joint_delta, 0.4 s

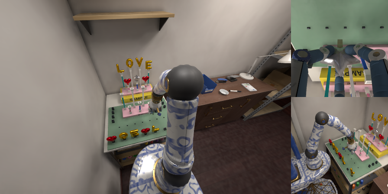R joints 6 18 -2 124 4 30 -71, 464 -49 179, 16 0 -99, 50 86 8, 27, tips 0 -19 145, 18 10 145, -21 12 146. Torso joints 587. Base. Head -14 45. Camera 19 131 814, 68 -17 -71, -24 -97 0

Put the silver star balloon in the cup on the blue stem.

R426526505363473588598485t500508497i491500497m514490493 B500500500
